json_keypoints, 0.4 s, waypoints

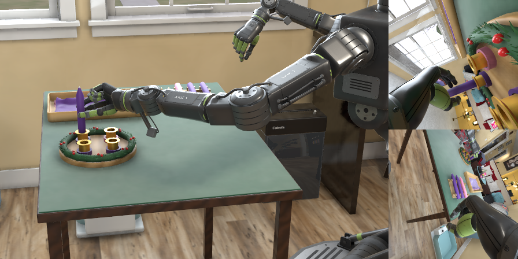R 623 -176 100, 24 1 -97, -1 100 0, 5, tips 15 32 124, 16 61 125, 6 44 74, -10 40 66, -22 39 60. L 623 615 109, 63 73 -26, -77 64 -6, 30, tips 15 -25 125, 24 -69 125, 6 -69 125, -10 -42 57, -22 -41 51. Base. Camera -649 1692 720, 58 -72 -38, -78 -63 1
{"right": {"points": [593.2, -177.2, 216.4, 622.8, -188.9, 100.0, 622.4, -163.8, 100.1], "thumb": [14.8, 32.1, 124.2], "index": [15.6, 60.8, 125.1], "middle": [6.2, 43.7, 74.3], "ring": [-9.8, 40.0, 66.1], "little": [-21.5, 39.3, 59.6]}, "left": {"points": [547.4, 527.9, 140.6, 604.2, 631.3, 107.4, 642.2, 599.6, 110.4], "thumb": [14.5, -24.6, 124.5], "index": [23.7, -69.1, 125.0], "middle": [5.8, -69.3, 125.3], "ring": [-10.0, -42.3, 56.7], "little": [-22.3, -41.5, 51.4]}, "base": [0.0, 0.0, 0.000]}

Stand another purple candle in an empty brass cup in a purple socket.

{"right": {"points": [592.8, -177.9, 216.7, 622.3, -189.6, 100.3, 622.0, -164.3, 100.4], "thumb": [15.4, 32.7, 123.9], "index": [15.4, 61.4, 125.2], "middle": [6.2, 43.6, 74.2], "ring": [-9.9, 40.2, 65.7], "little": [-21.1, 39.4, 59.5]}, "left": {"points": [544.6, 525.1, 144.5, 600.7, 629.1, 111.3, 640.0, 596.2, 114.5], "thumb": [14.6, -23.0, 124.6], "index": [23.7, -69.4, 124.9], "middle": [5.8, -70.2, 125.4], "ring": [-10.0, -40.7, 65.5], "little": [-21.1, -39.8, 58.4]}, "base": [0.1, 0.0, 0.000]}
